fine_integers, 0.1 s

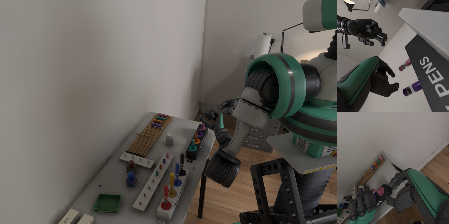R 472 106 104, -42 86 -30, 87 29 -40, 26, tips 15 27 124, 24 67 125, 6 68 125, -10 40 67, -21 39 60. L 442 232 127, 73 64 26, -64 76 -8, 7, tips 15 -31 124, 15 -63 125, 6 -43 74, -10 -40 66, -22 -39 59. Base. Camera -564 687 840, 81 -23 -54, -27 -96 0
47228,10582,10354,-13274,-13618,-4644,2559,1512,2686,12399,2355,6715,12519,648,6775,12498,-1011,4031,6653,-2097,3913,6009,44161,23181,12744,-5198,12224,5439,707,1515,-3098,12446,1529,-6312,12507,588,-4298,7396,-975,-4035,6607,-2156,-3947,5910,0,0,0

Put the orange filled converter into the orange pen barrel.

47218,10584,10362,-13275,-13618,-4647,2565,1519,2669,12401,2330,6705,12518,646,6779,12494,-1017,4036,6654,-2082,3861,5940,44770,25046,15348,-6261,14249,5049,759,1517,-3082,12449,1521,-6309,12506,572,-4309,7420,-976,-4036,6611,-2124,-3871,5953,2,2,-2
